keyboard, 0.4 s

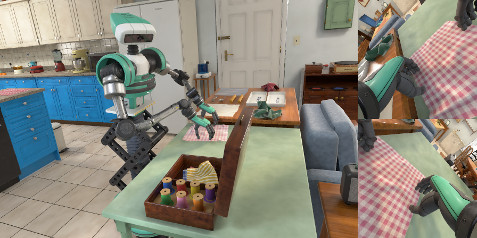R 94 544 1276, 0 100 -1, 99 0 -17, 48, tips 15 16 125, 21 78 125, 4 79 125, -13 79 121, -28 81 109. L 145 545 1475, 0 100 1, -93 0 38, 48, tips 15 -15 124, 21 -78 125, 4 -78 125, -13 -79 122, -28 -81 109. Base. Camera 564, -3 32 95, 100 9 0

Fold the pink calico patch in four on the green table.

R> a1 f6 L> f5 x1
